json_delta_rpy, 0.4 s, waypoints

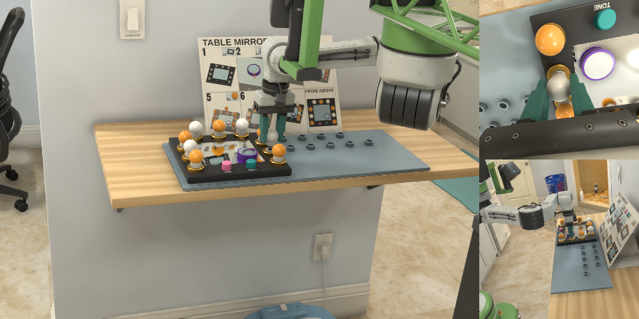R 775 106 81, 0 0 -100, 0 100 0, 33. Base. Camera -710 668 730, 87 -28 -41, -28 -96 5

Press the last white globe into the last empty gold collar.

{"arm": {"position": {"x": 0.1, "y": 0.1, "z": -8.9}, "grip": 0.00}, "base": {"forward": 0.1, "left": 0.1, "turn_left": 0.0}}
